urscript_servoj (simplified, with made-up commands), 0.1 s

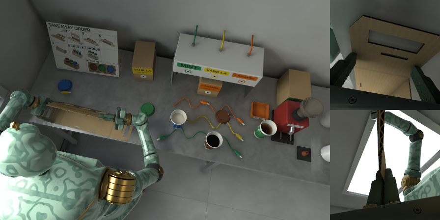R joints 20 20 -32 90 -74 85 21, 371 -9 186, -18 95 27, -77 4 -63, 2. L joints 11 47 -11 94 110 -103 -50, 384 332 18, -2 -50 -87, 100 -3 0, 94. Torso joints 371. Base. Camera 45 -398 1277, 37 6 -93, 20 -98 1
right: servoj([0.3423, 0.3571, -0.5518, 1.5671, -1.2908, 1.4800, 0.3612])
right: rq_move(250)
left: servoj([0.1863, 0.8289, -0.1950, 1.6397, 1.9127, -1.8008, -0.8807])
left: rq_move(37)
set_torso([0.371])
set_base([0.000, 0.000, 0.0000])

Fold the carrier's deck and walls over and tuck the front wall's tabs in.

right: servoj([0.3488, 0.3921, -0.6024, 1.5794, -1.3644, 1.5317, 0.0462])
right: rq_move(255)
left: servoj([0.1856, 0.8218, -0.1988, 1.6319, 1.8953, -1.7981, -0.8833])
set_base([0.000, 0.000, 0.0002])
